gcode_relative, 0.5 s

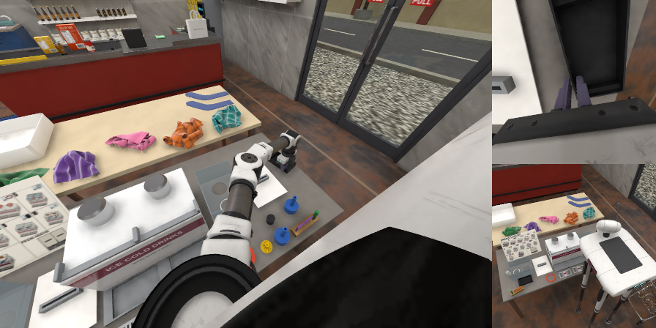R 655 -535 25, 1 -1 -100, 24 -97 1, 11. Base. Camera 238 -40 741, 58 -34 -74, -51 -86 0

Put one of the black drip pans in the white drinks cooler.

G91 G1 X0.3 Y1.5 Z15.5 A0.1 B0.0 C1.0 S0.2
